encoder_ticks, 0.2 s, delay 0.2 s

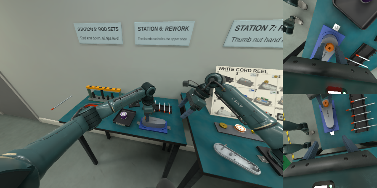R joints 65 29 -48 81 -98 96 -48, 538 -116 172, -1 44 -90, 100 2 0, 78. L joints 65 14 -63 71 60 -100 -27, 542 76 73, 1 0 -100, 97 25 1, 35. Torso joints 403. Base. Camera 116 19 529, 82 18 -55, 21 -98 0
2786,2375,1504,2966,938,3145,1500,78,2791,2208,1335,2859,2730,909,1742,35,403,0,0,2048

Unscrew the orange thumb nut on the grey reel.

2786,2375,1504,2966,938,3145,1500,78,2790,2207,1336,2859,2729,909,1742,0,403,0,0,2048
